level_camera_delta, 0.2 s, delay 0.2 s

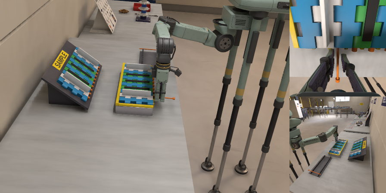R 121 720 1368, 0 100 0, 1 0 100, 18. Base. Camera 769, 3 47 88, 100 -7 0

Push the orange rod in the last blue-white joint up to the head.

R528500499500500500500 B500500500
